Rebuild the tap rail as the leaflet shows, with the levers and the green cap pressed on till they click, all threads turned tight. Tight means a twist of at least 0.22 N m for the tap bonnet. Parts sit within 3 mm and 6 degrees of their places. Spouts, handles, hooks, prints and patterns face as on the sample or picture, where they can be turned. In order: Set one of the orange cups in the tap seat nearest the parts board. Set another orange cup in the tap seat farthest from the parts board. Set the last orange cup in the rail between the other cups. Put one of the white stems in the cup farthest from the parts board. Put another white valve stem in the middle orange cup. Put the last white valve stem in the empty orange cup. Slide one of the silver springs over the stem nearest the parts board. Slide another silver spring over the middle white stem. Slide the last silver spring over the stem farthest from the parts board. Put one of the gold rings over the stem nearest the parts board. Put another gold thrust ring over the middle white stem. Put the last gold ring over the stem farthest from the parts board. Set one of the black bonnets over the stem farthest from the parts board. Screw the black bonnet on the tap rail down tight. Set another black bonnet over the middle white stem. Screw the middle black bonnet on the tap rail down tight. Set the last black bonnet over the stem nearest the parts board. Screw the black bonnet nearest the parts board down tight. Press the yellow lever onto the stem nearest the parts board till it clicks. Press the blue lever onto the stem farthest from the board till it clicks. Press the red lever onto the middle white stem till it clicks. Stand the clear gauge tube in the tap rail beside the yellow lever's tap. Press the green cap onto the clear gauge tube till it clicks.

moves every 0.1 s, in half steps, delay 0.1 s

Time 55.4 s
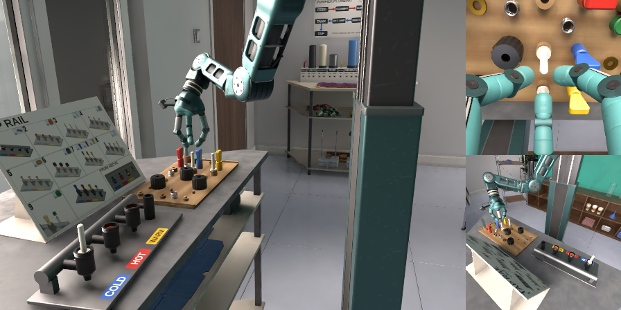C517 R464583559500600500574500567022t500481652i517510652m483510652e511532514

R500538500
R500544500
R500538500
R500524500
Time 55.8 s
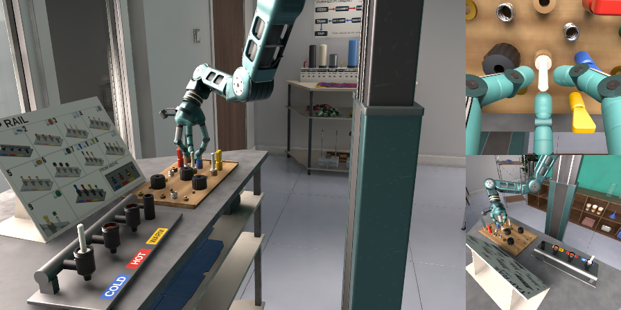C517 R464592559500600500574500567022t500481652i517510652m483510652e511532514

R500512500
hold
hold
Rt500503500i498499500m501499500
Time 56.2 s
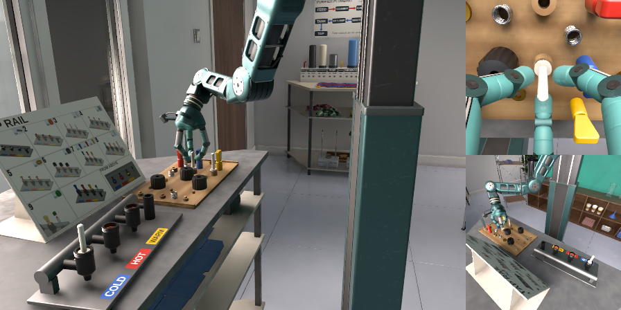C517 R464593559500600500574500567022t500481652i517510652m483510652e511532514

Rt500505500i496498500m503498500
Rt500505500
Rt500505500i496498500m503498500
Rt500505500i496498500m503498500
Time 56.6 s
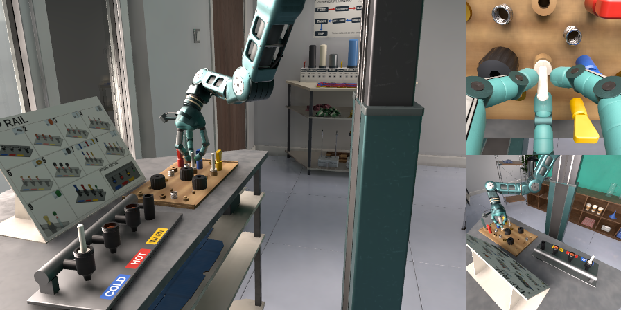C517 R464593559500600500574500567014t500486652i514508652m486508652e511532514

Rt500505500i496498500m503498500
Rt500505500i496498500m503498500
Rt500505500i496497500m504498500
Rt500503498i496498498m503498498
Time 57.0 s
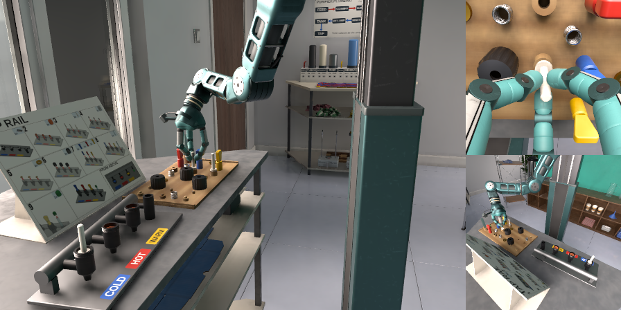C517 R464593559500600500574500567007t500491653i511506653m488507653e511532514

Rt500507495i490494493m509495494
Rt500512492i484491489m515491490
Rm515491490
R500496500
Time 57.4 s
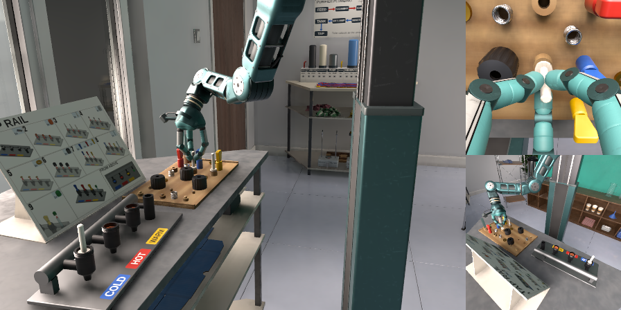C517 R464593559500600500574500567004t500492652i509505652m489506651e511532514

R500476500
R500454496
R495438473
R489434445
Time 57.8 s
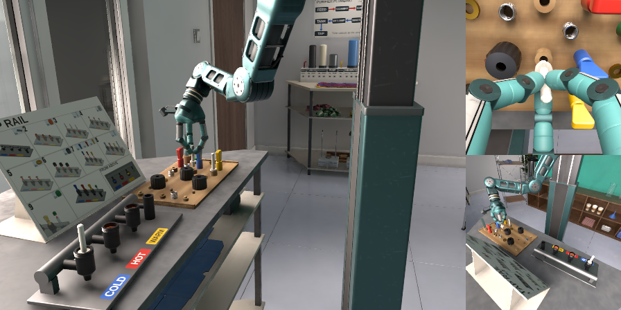C517 R464584557500600500574500567004t500492651i509505652m489506651e511533512

R481454417
R476478399
R476488390
R477490392500502500500
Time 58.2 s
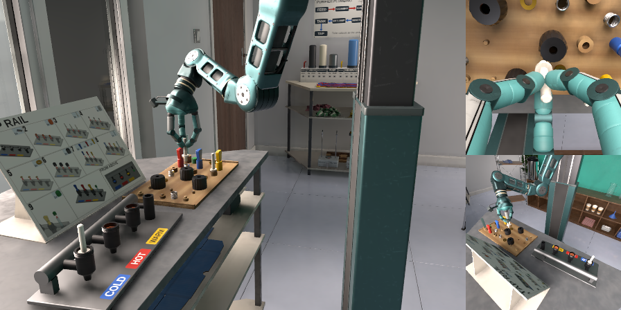C517 R459577536500600501574500567004t500492651i509505652m489506651e514537500

R475490393
R475490393
R475490393
R475490393497502499500
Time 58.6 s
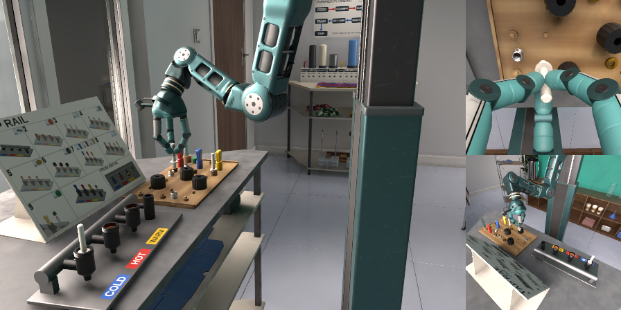C517 R454575513500600501575499567004t500492651i509505652m489506651e518540489

R475490393
R476490395
R476490395
R476490395
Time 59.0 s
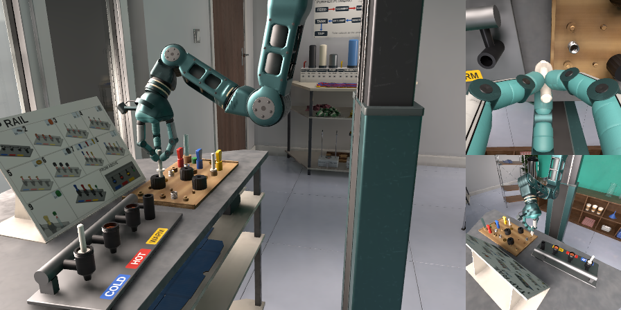C517 R448573489501600501575499566004t500492651i509505652m489506651e519541483

R476488395
R475488393499502503500
R475490393
R476490395
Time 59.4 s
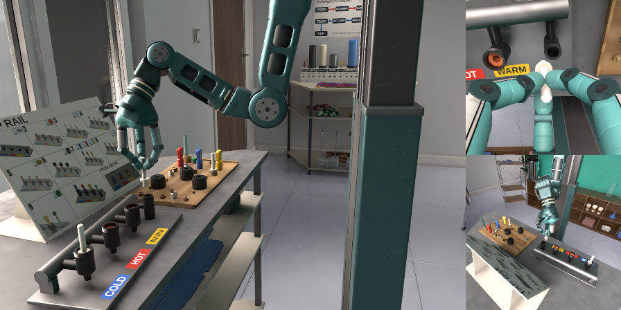C517 R443570466500600501576500565004t500492651i509505652m489506651e516541479

R475488393
R476488395
R476490395
R478494403498502501500
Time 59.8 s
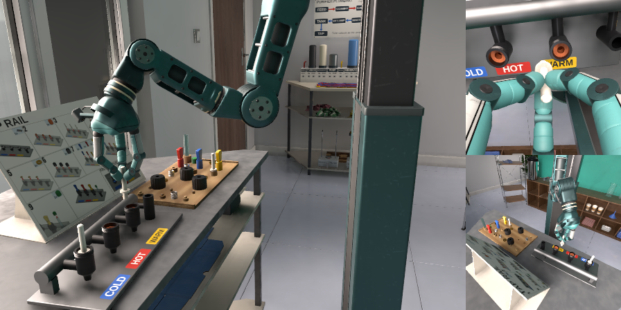C517 R437568443500600501576500565004t500492651i509505652m489506651e508538472

R482506428
R489520458i484492490
R495516482
hold
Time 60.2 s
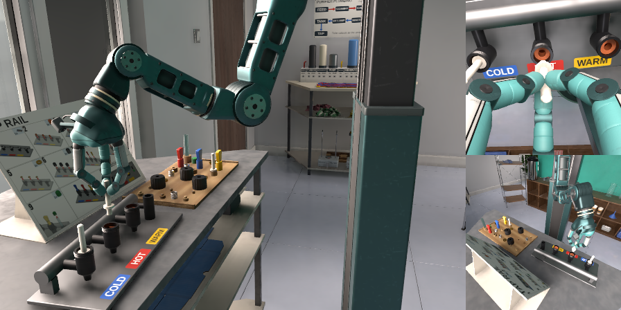C517 R435571431500600500576500565004t500492651i509505652m489506651e505537467

R501500502
hold
R500502500
R497510499504500495500
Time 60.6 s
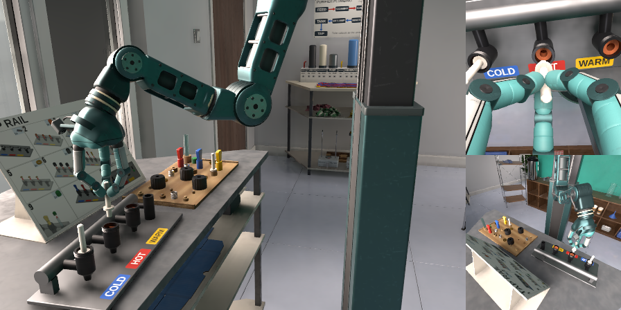C517 R435571431499600500576501565004t500492651i509505652m489506651e505537468

R497520499508500494500
R497526499
R499526498i484492490
R500520500i484492490
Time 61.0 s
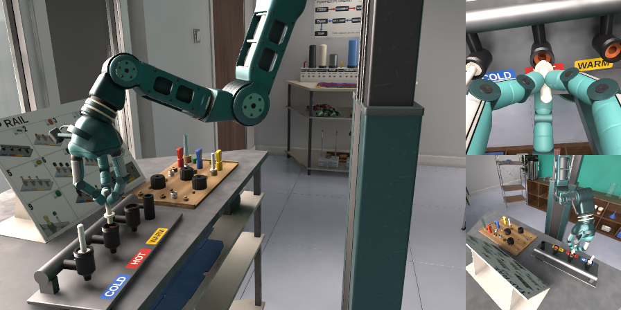C517 R434576431502600503576496565004t500492651i509505652m489506651e504536467

R500514500i484492490
R500510500i484492490
R500510500i484492490
R500508500i484492490
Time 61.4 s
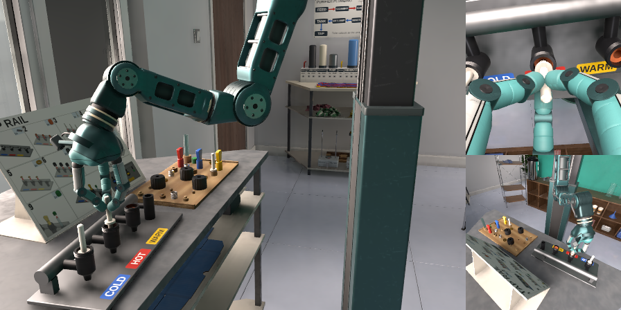C517 R434579431502600503576496565004t500492651i509505652m489506651e505537467

Ri484492490
Ri484492490m515492491
Ri484492490m515492491
Rt500510494i484492490m515492491
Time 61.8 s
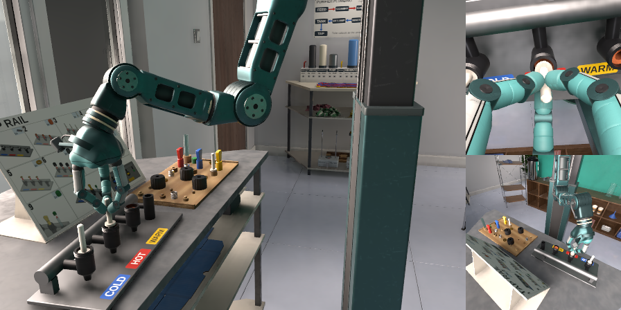C517 R434579431502600503576496565004t500492651i509505652m489506651e505537467

R500506500i484493490m515492491
R500512500i484493490m515492491
R501512502t500510495i484493490m515492491
R500510500t500508496i488494493m511494494
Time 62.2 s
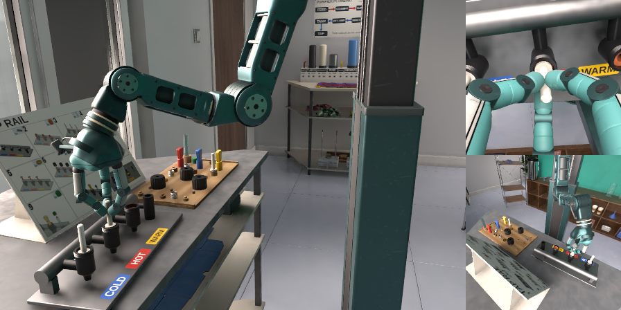C517 R434581431502600503576496565004t500492651i509505652m489506651e505537467

Rt500503499i496498498m504498498
Rt500499500i501500500m499500500
Rt500499500i501501500m499501500
Rt500498500i501501500m499501500
